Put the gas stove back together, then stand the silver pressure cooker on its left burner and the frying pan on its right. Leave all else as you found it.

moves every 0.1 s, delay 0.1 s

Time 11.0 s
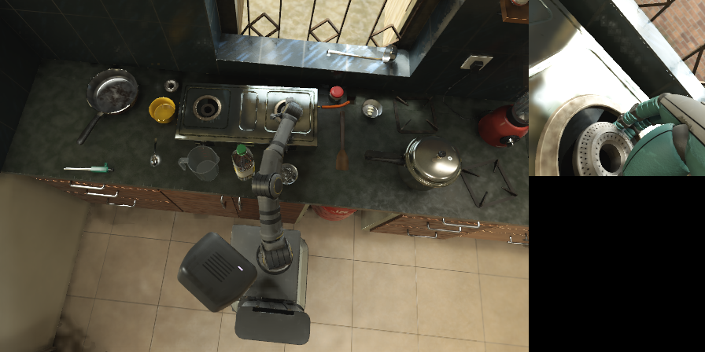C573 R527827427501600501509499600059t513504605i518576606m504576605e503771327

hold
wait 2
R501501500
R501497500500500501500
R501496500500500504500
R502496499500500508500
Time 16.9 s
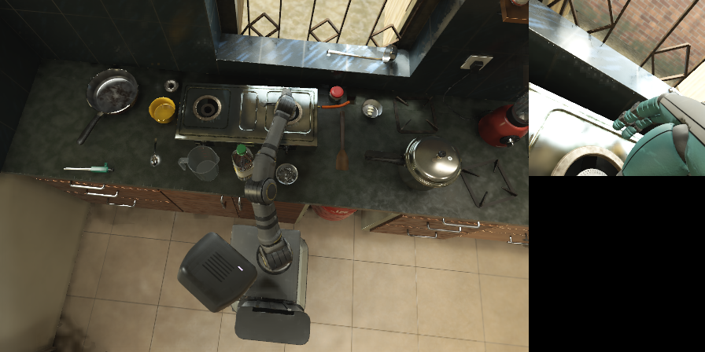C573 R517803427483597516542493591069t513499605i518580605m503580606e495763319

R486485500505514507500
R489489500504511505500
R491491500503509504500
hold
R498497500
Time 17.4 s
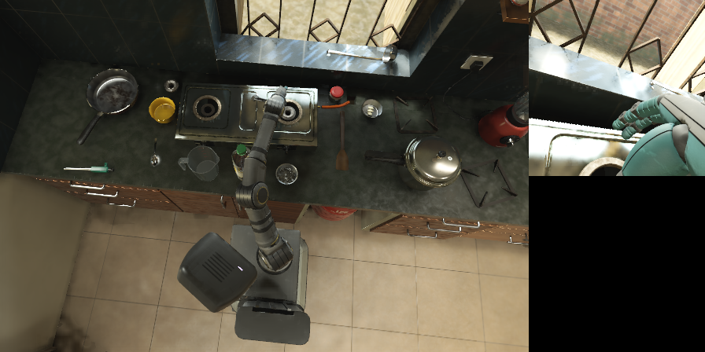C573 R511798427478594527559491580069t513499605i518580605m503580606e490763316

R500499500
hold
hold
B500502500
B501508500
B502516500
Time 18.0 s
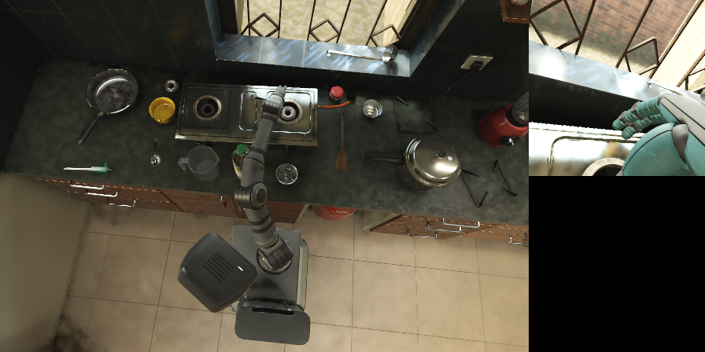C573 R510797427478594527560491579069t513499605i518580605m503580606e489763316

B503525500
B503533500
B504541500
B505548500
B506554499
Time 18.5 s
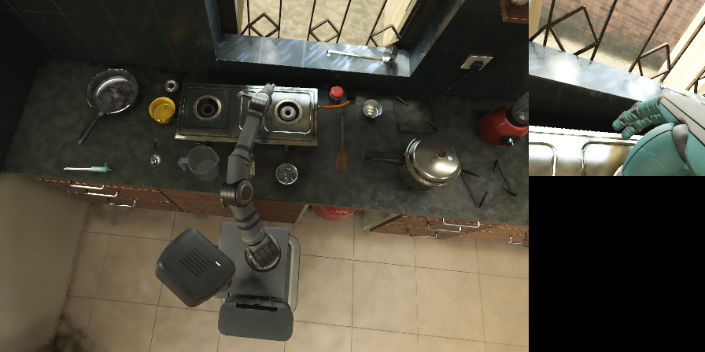C573 R493797430478594527560491579069t513499605i518580605m503580606e470763320

B506559499
B506564500
B507568500
B507570500
B507571500
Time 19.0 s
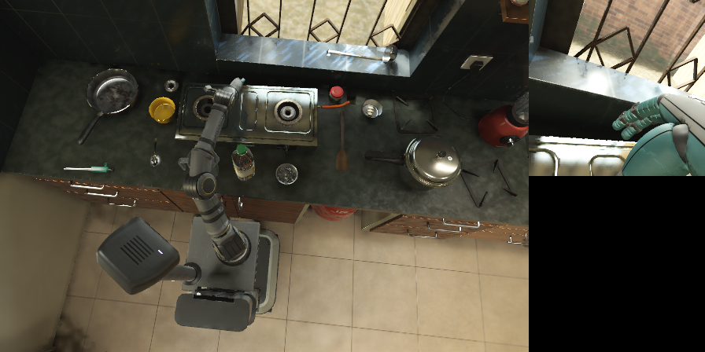C573 R460797437478594527560491579069t513499605i518580605m503580606e436763326

B507571500
B508570500
B507568499
B507565499
B506561500
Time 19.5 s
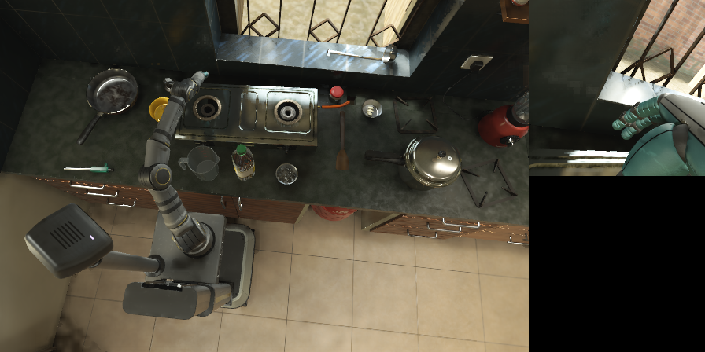C573 R424797444478594527560491579069t513499605i518580605m503580606e400763334

B506556500
B505550500
B504544500
B504536500
B503528500
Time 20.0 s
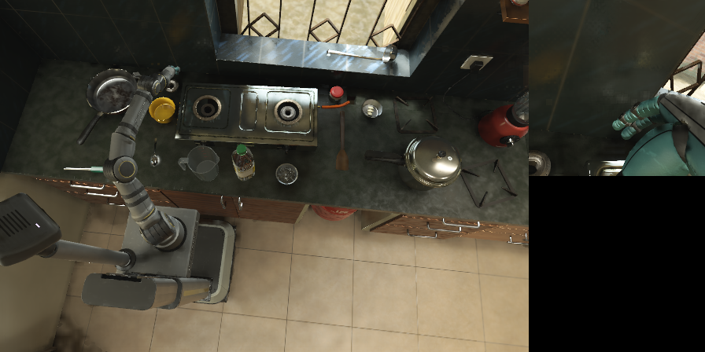C573 R397797449478594527560491579069t513499605i518580605m503580606e375763338

B502520500
B501511500
hold
hold
hold
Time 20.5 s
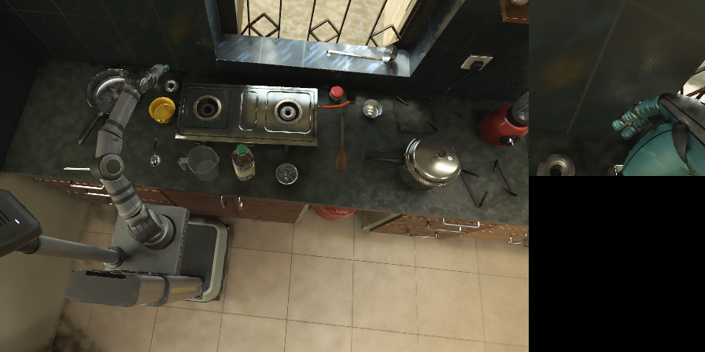C573 R390797451478594527560491579069t513499605i518580605m503580606e369763340

hold
hold
hold
R501510505t500494500i500506500m500506500
R500521512t500491499i500507500m500510500
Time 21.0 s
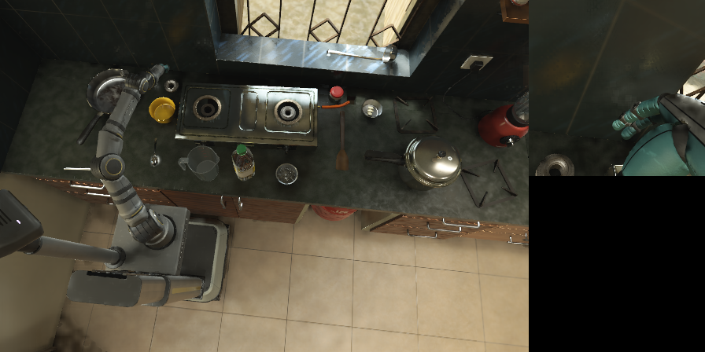C573 R390798451478594527560491579072t513497605i518582606m503581606e369763340

R500534520t500492498i500507498
R501543524
R500549528
R500553530
R500555531
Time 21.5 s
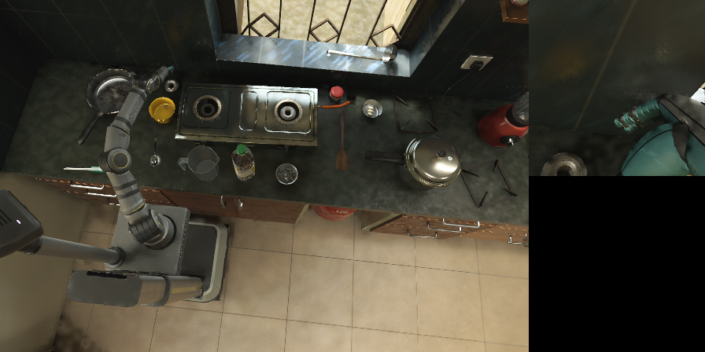C573 R389817462478594527560492579081t513489603i518585605m503590606e371775350

R500555530
R500550524
R500543516
R501535508
R501528503
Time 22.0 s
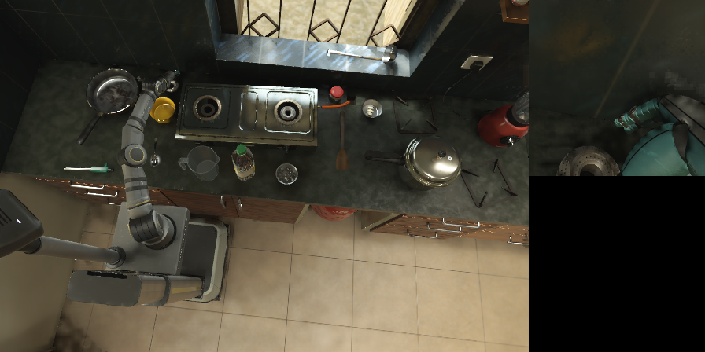C573 R389839472478594526560492579081t513489603i518585605m503590606e377793359

R501522501
R500517500
R500510500
hold
hold
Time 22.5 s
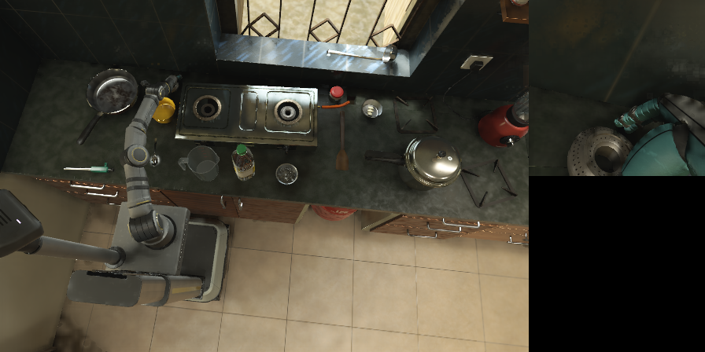C573 R389846472478594527560491579081t513489603i518586605m503590606e377796360

hold
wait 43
Rt500511502i500494501m500494500
Rt500516502i500489501m500489500
Rt500516501i500490500m500489500
Ri500494499m500489500
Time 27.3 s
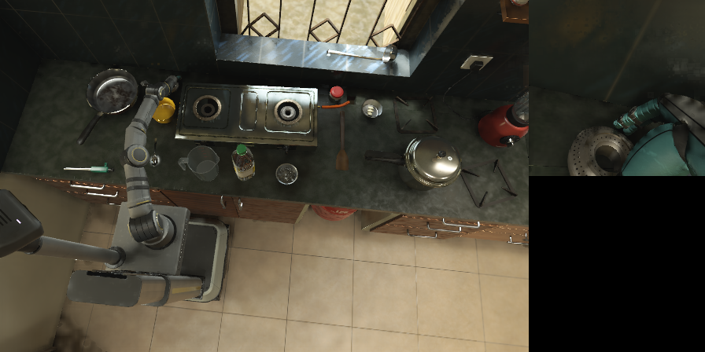C573 R389846472478594527560491579068t513500605i518579607m503582606e377796360

Rt500503500i500502500m500499500
Rt501517500i499491502m500497500
Rt502531497i499480501m500493499
Rt502535495i499475500m500489499
Rt502535492i499473497m500486498
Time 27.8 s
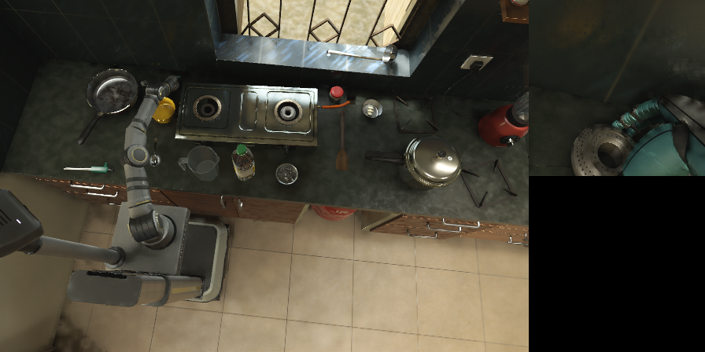C573 R389846472478594527560491579059t513506605i518579606m503578605e377796360

hold
hold
Rt503536492i500475498
hold
Rt503533494i500477499m500489499
R500494498t502529495i499480499m500491499
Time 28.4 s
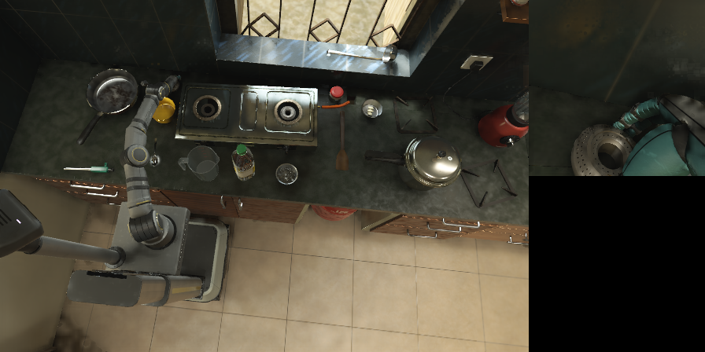C573 R389846472478594527560491579059t512505605i518577606m503576605e377796360

R500483497t502527496i499481499
R501469494t502526497i499482500m501492500
R503456490t502525497i499483500
R507450484i499484500e491465486
R512446478t502526497i499482500m501492499e491460482
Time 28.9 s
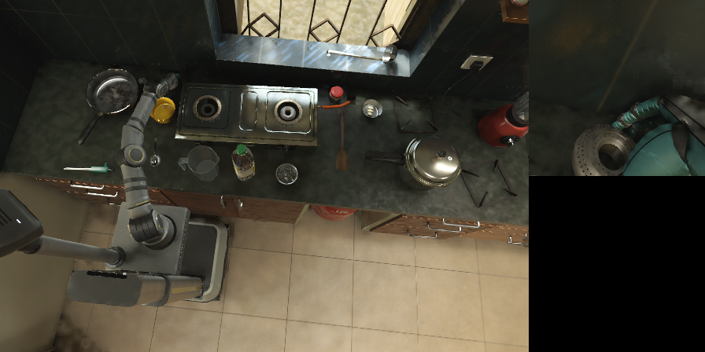C573 R389835470478594527560491579059t513505605i518577606m503576605e375786356

R520449473500499500500t502528496i499481500m501491499
R529456468t502529496
R538469466t502530495i498480499
R545482465m501491499
R550492466499499500500
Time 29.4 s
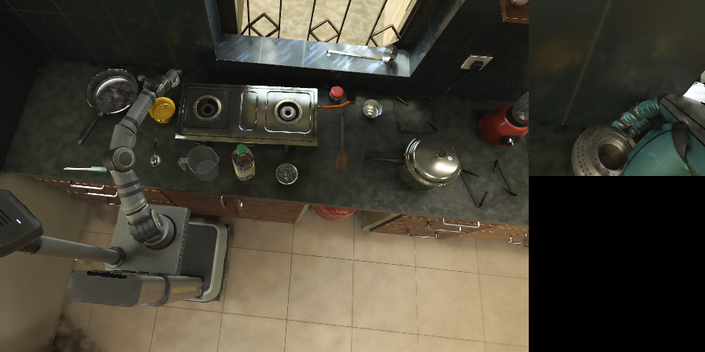C573 R401816457478594527560491580059t513505605i518577606m503576605e376767346

R552498466
R553498466500499500500
R553497465500499500500
R549496467e523484485
R543495470499499500500e518489487
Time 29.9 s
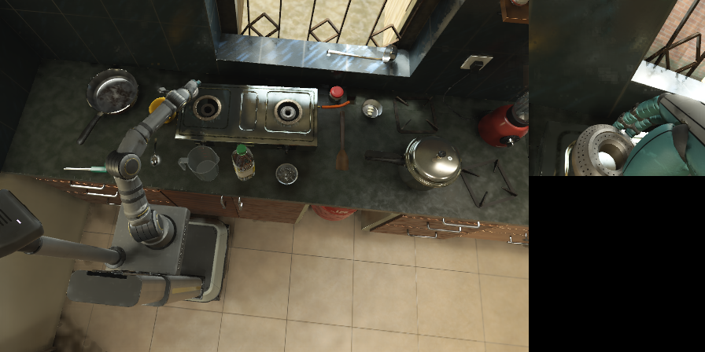C573 R424814441477594527558491581059t513505605i518577606m503576605e387756338

R534495476t502529496i499481500
R527494480500499500500
R518496486
R510497492
Rt503531495i498479499
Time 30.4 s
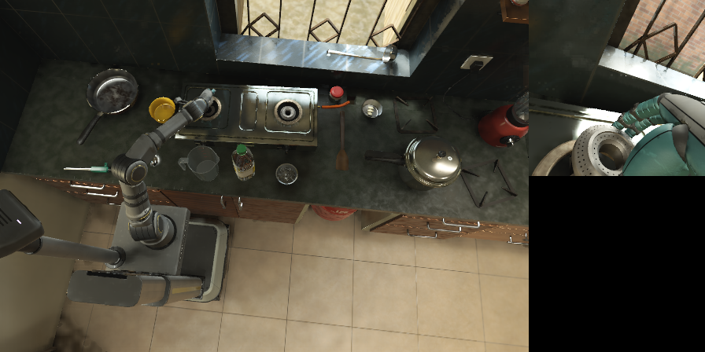C573 R438813432477594527557491581059t513505605i518577606m503576605e392754334

Rm501490499
hold
Ri499479499
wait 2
R499500501
hold
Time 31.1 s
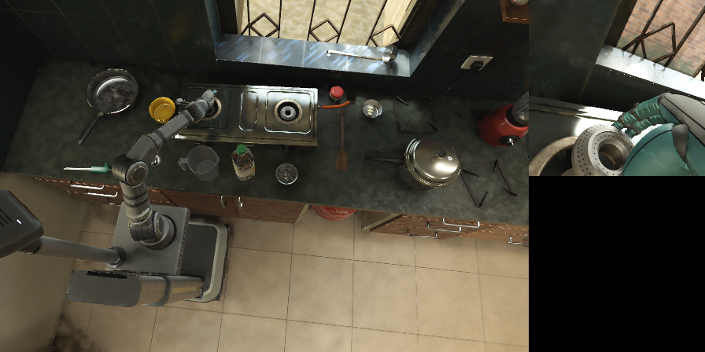C573 R438813432477594527557491581059t513505605i518577606m503576605e392754334

hold
hold
R500504499499500499500
R499509499498500499500
R498516499497500498500
R498520499497500498500
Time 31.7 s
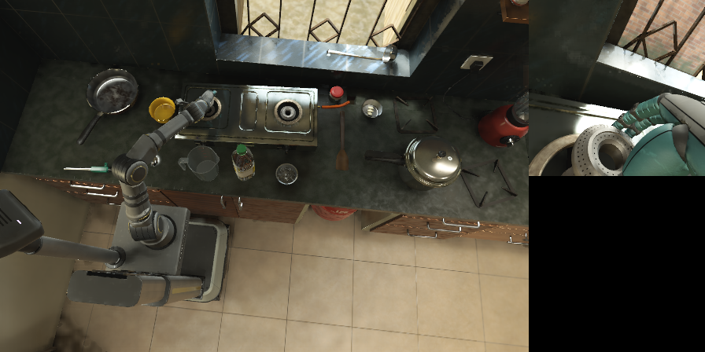C573 R437815432478594525557492582059t513505605i518577606m503576605e392754335

R499520499t501530495i498480499m501491499
R500518500
R501515500
R500512500
R501509499
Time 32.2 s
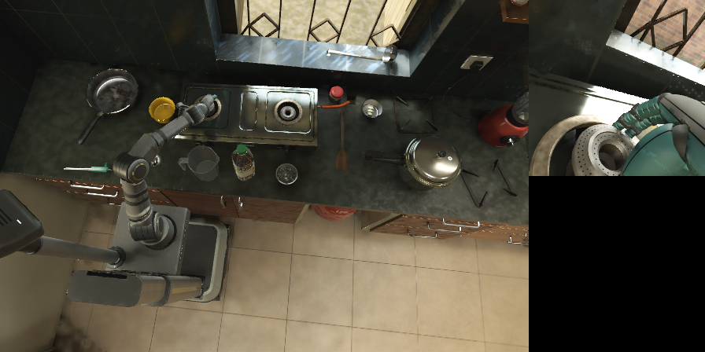C573 R437824431479595523557493582059t513505605i518577606m503576605e393756337

R500507500
hold
hold
hold
R500500499
R500501498
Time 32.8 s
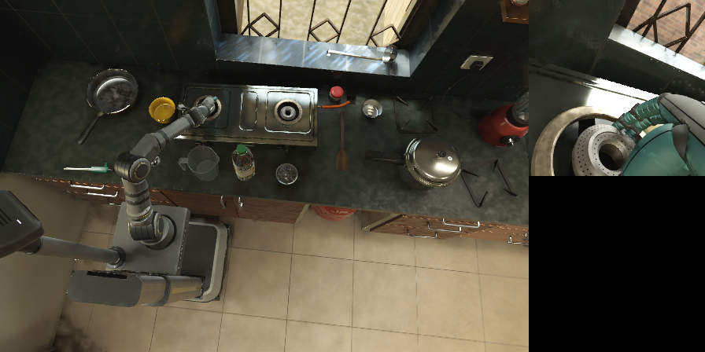C573 R437826431479595523557493582059t513505605i518577606m503576605e393756337

R500502499
R500503499
R500504500
R500505500
R501505500
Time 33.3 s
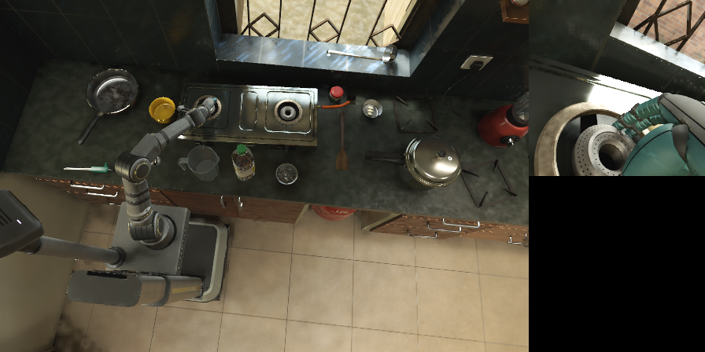C573 R437828431479595523557493582059t513505605i518577606m503576605e393756337

R501505500
hold
hold
hold
R501500500500500500500
hold
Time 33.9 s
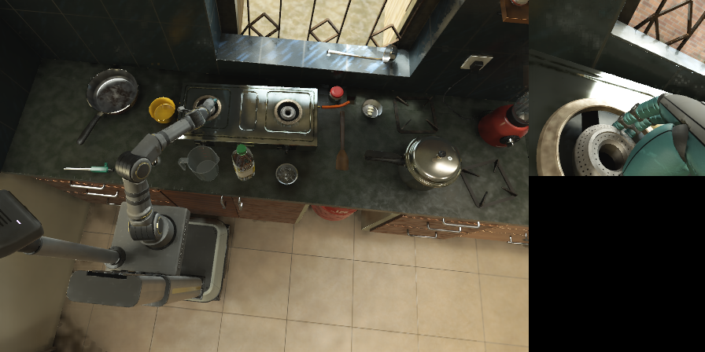C573 R437829431480595524557492582059t513505605i518577606m503576605e394756337

hold
hold
R501499500500500500500
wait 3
Rt501528496i499481499m501492499
R501500500t500514500i499491501m501496500
Rt500499500i500501500m500501500
hold
Rt500499500i500501500m500502500
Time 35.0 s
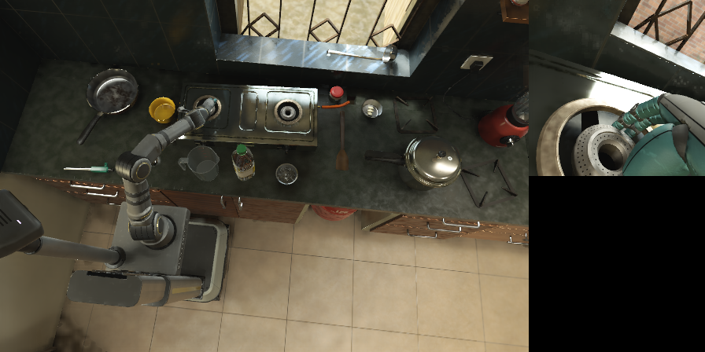C573 R437829431480595524557491582061t513503605i518578606m503576606e394756337

Rt500499500i500501500m500503500
Rt500497500i500503501m500505500
Rm500505499
Rm500506499
Ri500498500m499506499
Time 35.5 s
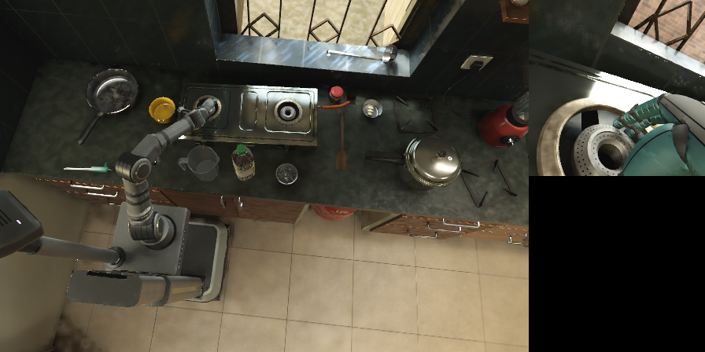C573 R437829431480595524557492582066t513501605i518582606m503577606e394756337

Rt500497500i500496500m499507499
R500500500i500496500m499507499
R500501500499500501500t501497499m499508498
Rt501497499i499496500
Ri499502499m500503499
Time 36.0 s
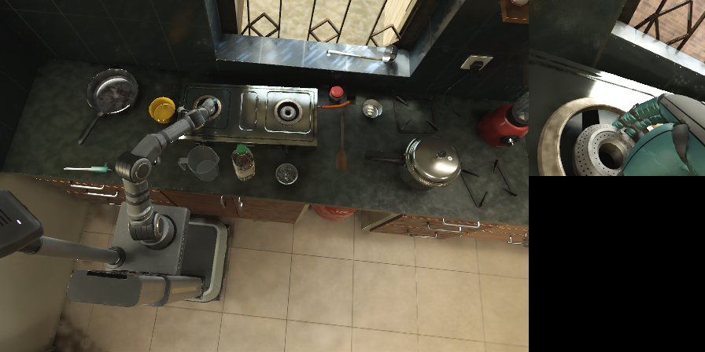C573 R436829431480595523557492582064t512502605i518580606m503578605e394756337

Rt500501500i499499500m500499500
hold
R500501500t500499500i500499500
Rt500498500i500501500
Rt500497500
hold
R500492500t500497500i500501500
R500479500m500500499
R502461498t500499500i500499500m500499500
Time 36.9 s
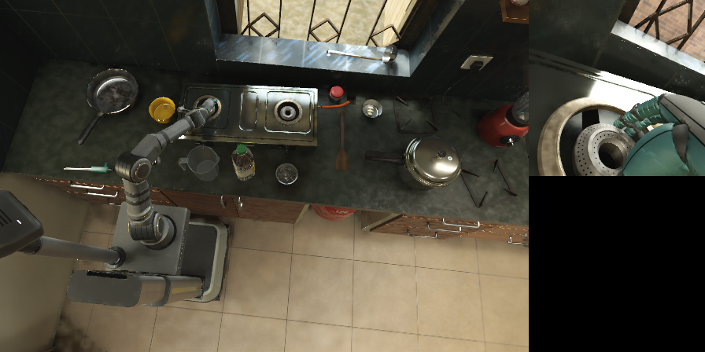C573 R436828431479595523557493582067t512500605i517582606m503578605e393756336

R506449494t501505500i500496500m500499500
R513445486499499499500t501508501i500495501
R520447478498499498500t500498499i500500499m500503500
R526451471497499498500t500495499
R529453468497499498500i500502499
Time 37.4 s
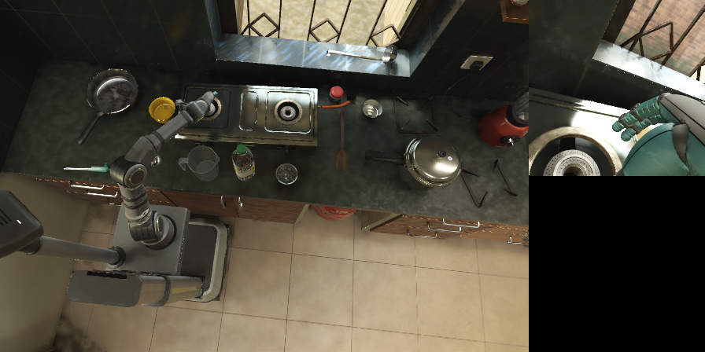C573 R441806425481596522556493582063t513503605i517578606m503578605e393750328

R530454467497499498500
R529454468497499497500
R529454467497499497500
R530455467497499497500
R532458465497499498500
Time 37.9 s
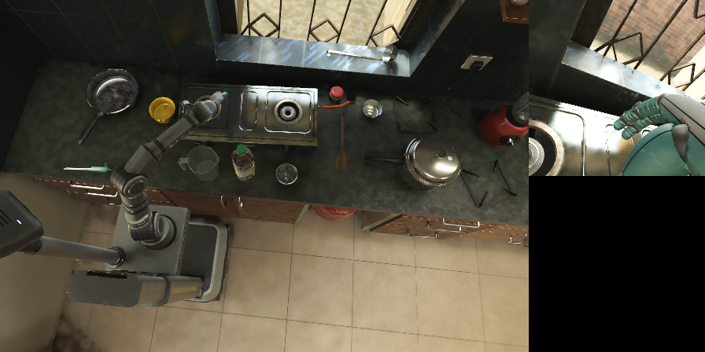C573 R455785410484597517555494583068t513499604i517580605m503580605e397747322

R534463463497499498500
R536468460498498498500
R538474457498499498500
R539480456498499498500
R540486455
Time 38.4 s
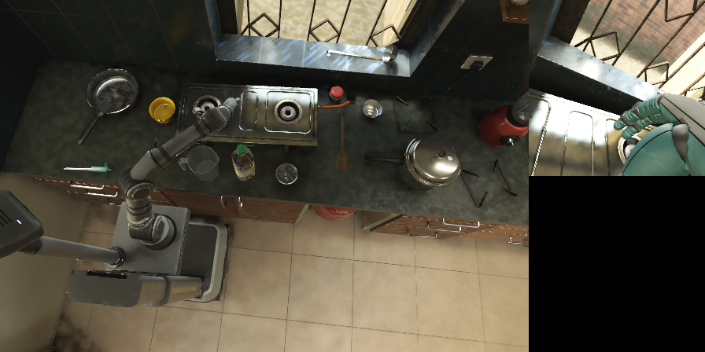C573 R471770392487598514553495584068t513499604i517580605m503580605e404748320

R541492454498499498500
R542497453
R542503453498499498500
R541510454498499498500e527510501
R539519456497499497500
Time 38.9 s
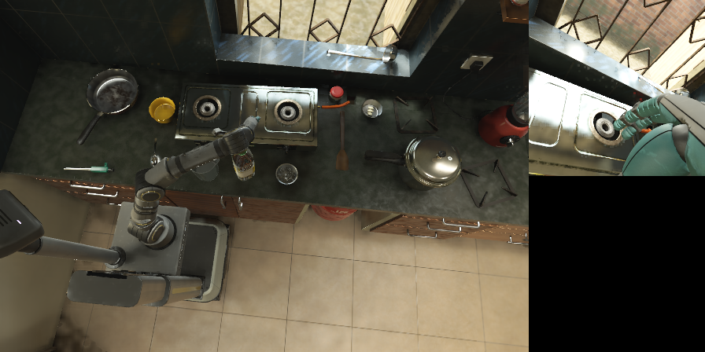C573 R490767371490599511552496585068t513499604i517580605m503580605e415751320

R537527459496499497500
R533535463496498496500
R529543468495498496500
R522545475495498495500
R517543481495499496500
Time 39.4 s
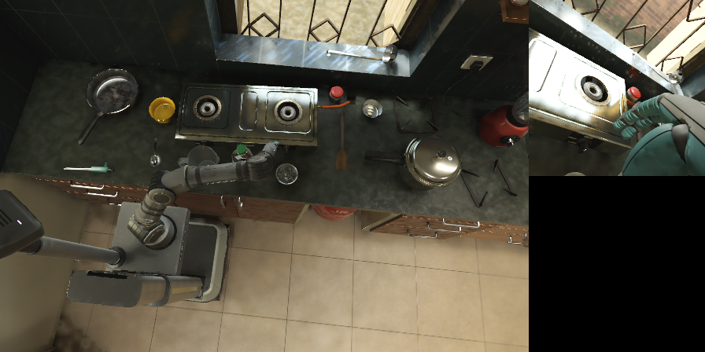C573 R505782353495600505549498587068t513499604i517580605m503580605e422754319

R512536487496499496500
R509530490497499497500
R505520494498499498500
R502510497
hold
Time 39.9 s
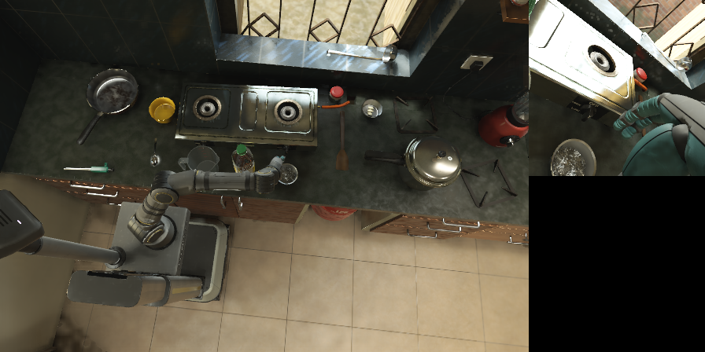C573 R510796347500600500548500588068t513499604i517580605m503580605e423755320

hold
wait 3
Rt500498500i499502500m500494499
Rt500496500i498505500m500475491
Rt500493499i496507499m501463476
Rt500493499i496506499m502466465
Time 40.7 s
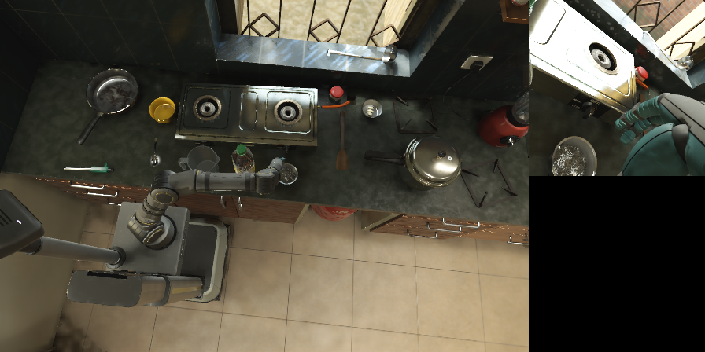C573 R510797347500600500548500588063t513495604i515585605m503556596e423755320

Rm502481470
Rm501493483
Rt500499500
Rm500499495
Rm500500496
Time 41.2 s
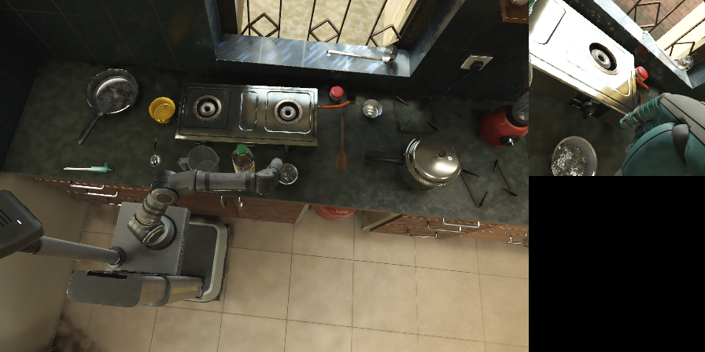C573 R510797347500600500548500588060t512490603i513589604m505536565e423755320

B500497500
B500492500
B500486500
B500481500
B500476500
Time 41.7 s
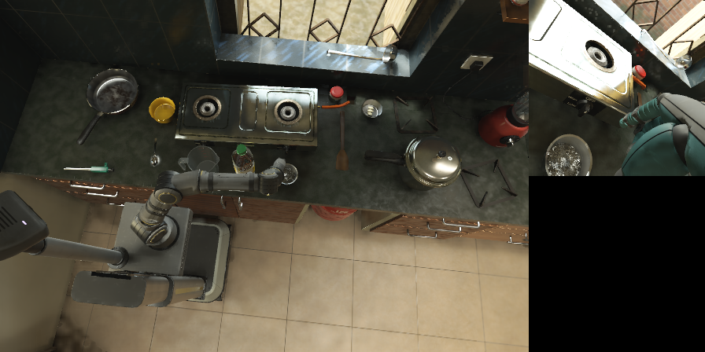C573 R516797347500600500548500588060t512490603i513589604m505537562e428755319

B499471500
B499466500
B499461500
B500456499
B500452499
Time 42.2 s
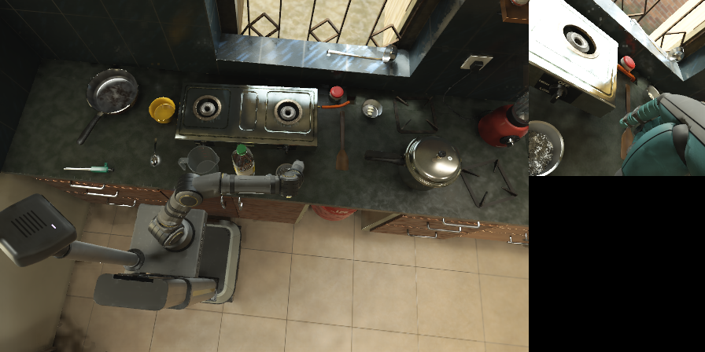C573 R534796345500600500548500588060t512490603i513589604m505537562e447755317

B499448500
B499444500
B499440500
B499437500
B499434499
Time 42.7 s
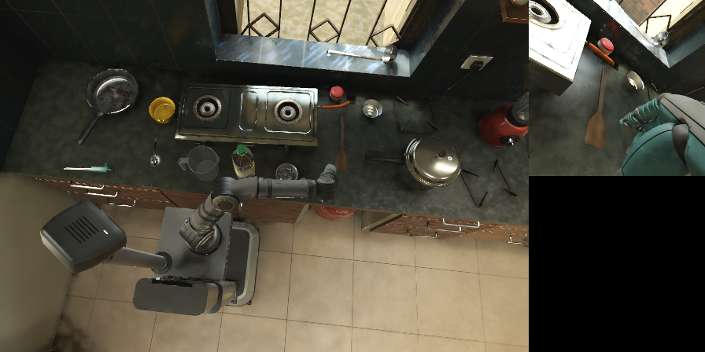C573 R565797341500600500548500588060t512490603i513589604m505537562e477755314

B499432499
B499430500
B499428500
B499426500
B499425499
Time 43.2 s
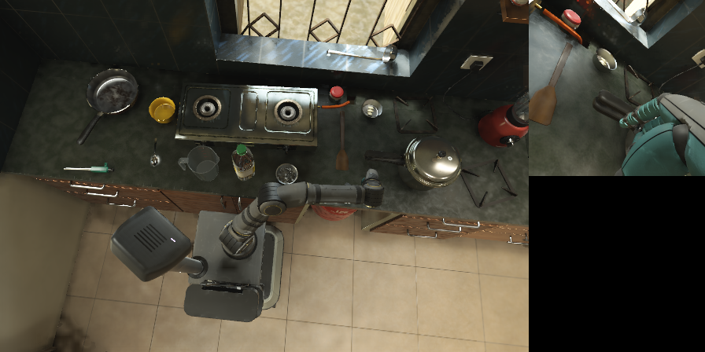C573 R603797337500600500548500588060t512490603i513589604m505537562e515755310

B499424499
B500424500
B500425500
R500500501 B499425499
B499426499
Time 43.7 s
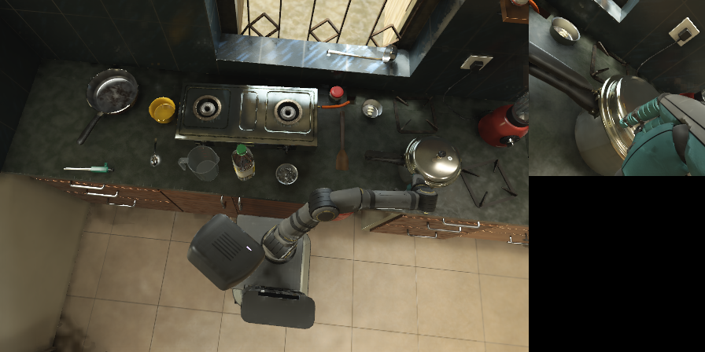C573 R643797333500600500548500588060t512490603i513589604m505537562e556755305

B499427500
B499429500
B499431500
B499433500
B499436500
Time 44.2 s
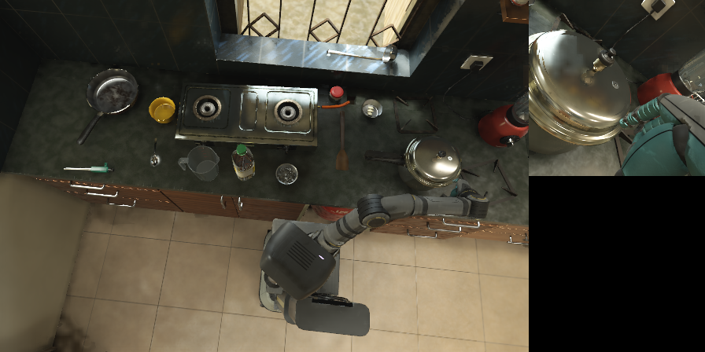C573 R681797328500600500548500588060t512490603i513589604m505537562e593755301

B499439499
B499443499
B499447500
B500451500
B500455500
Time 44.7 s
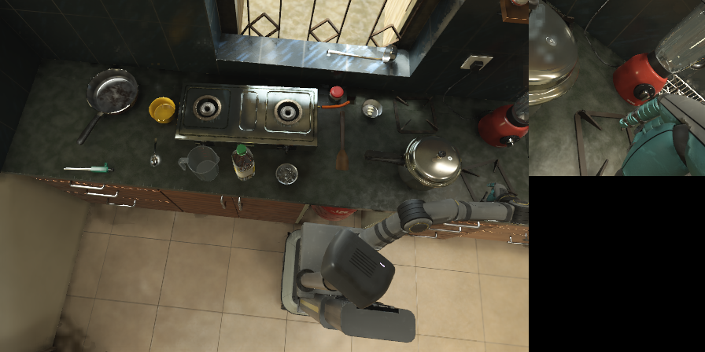C573 R711797325500600500548500588060t512490603i513589604m505537562e623755298

B499459500
B499464500
B500469499
B500474499
B500479500
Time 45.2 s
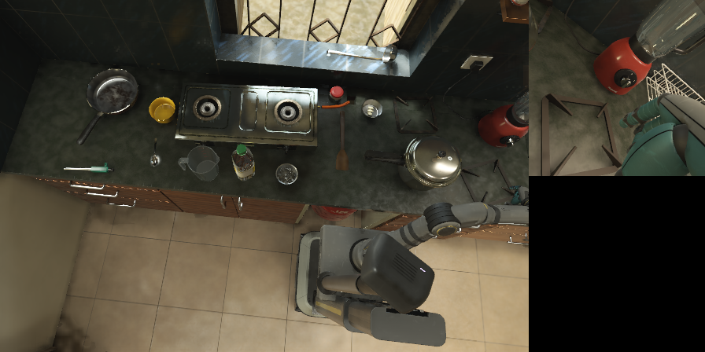C573 R730797323500600500548500587060t512490603i513589604m505537562e642755296

B500484500
B500490500
hold
hold
hold
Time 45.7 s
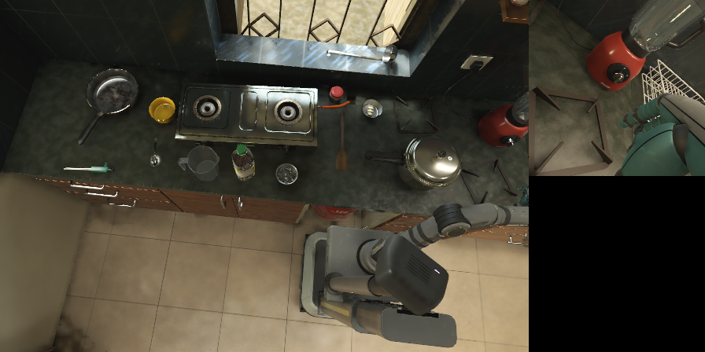C573 R734797322500600500548500587060t512490603i513589604m505537562e646755295

hold
R501510504
R502521508
R504535513
R505543515
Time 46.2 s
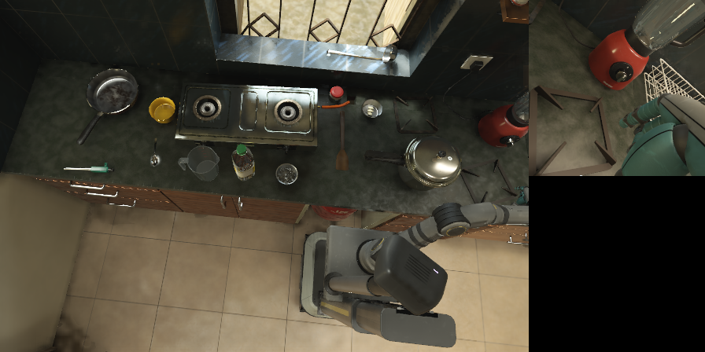C573 R735803324500600500548500587060t512490603i513589604m505537562e647756297

R506550517
R506554518
R506556519
R506555519
R504549514
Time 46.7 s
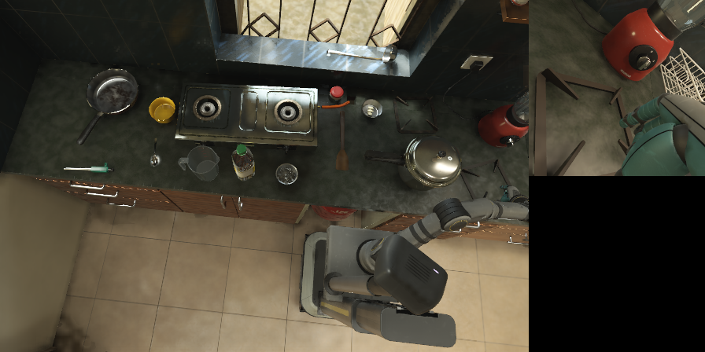C573 R738827332499600500548500588060t512490603i513589604m505537562e652762302

R502541509e509515510
R501533504
R500527502
R500521501
R500516501
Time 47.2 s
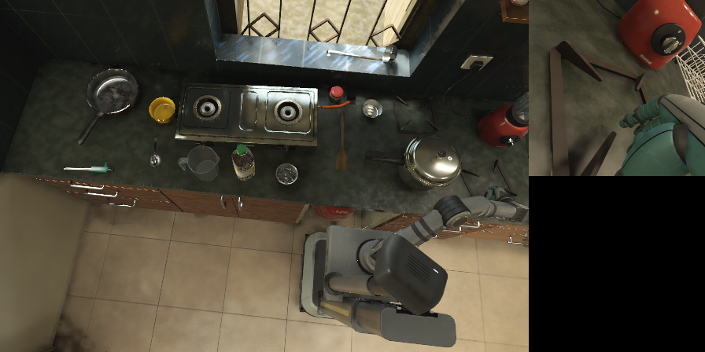C573 R738843335500600500548500588060t512490603i513589604m505537562e656768305

R500509500
hold
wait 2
Rt500502501i500498501
Rt500508501i500492501
Rt500512501i500489501
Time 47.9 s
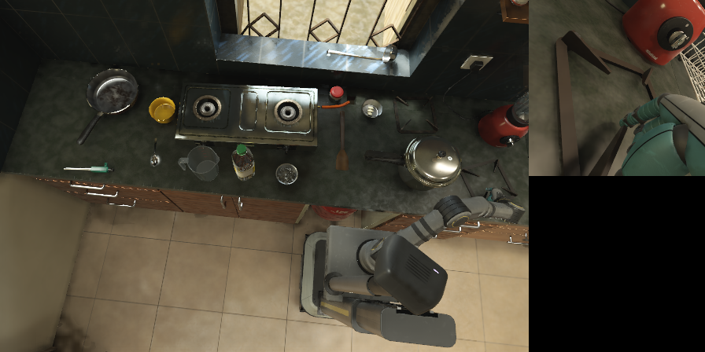C573 R738845335500600500548500587059t512490604i513587604m505537562e656769305

Rt500512501i500488501
Rt500501501i500498501
Rt500502501i500495502m500500499
Rt500503501i500490501m500500498
Rt500507501m500500497
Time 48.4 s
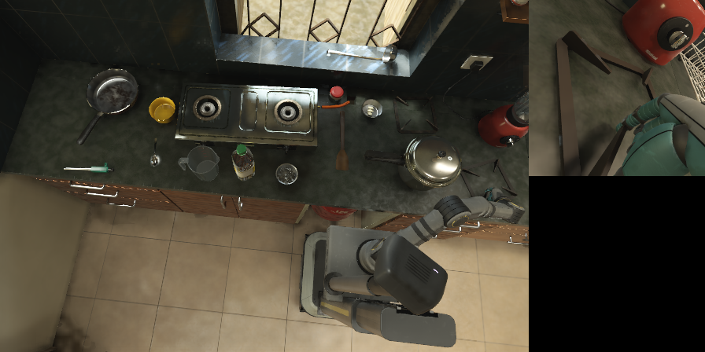C573 R738845335500600500548500587048t512497605i512579606m505537562e656769305

Rt501509501
Rt501511501i501492500m500500498
Rt500512501i501491500
Rt500512501i501489500m500500499
Rt500515501i501487500m500500499
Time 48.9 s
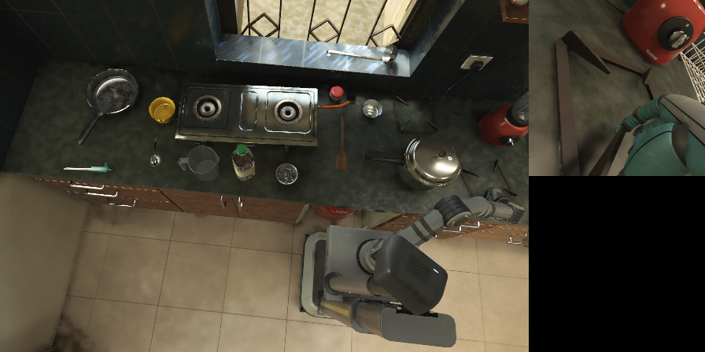C573 R738845335500600500549500587045t513498605i513575606m505537559e656769305

Rt500516501i500486500
Rt500518501i500485500m500500499
Rt501519501i501484500m500500499
Rt500520500i501483499
Rt501521500i502482499m500500499
Rt500522500i501481499
Rt501524500i501480499m500500499
hold
Rt501526500i501478499m500500499
R500498500t501528499i502477498
R500491500
R500482501t501530499i502475497m500500499
R500474501t501531499i501474497
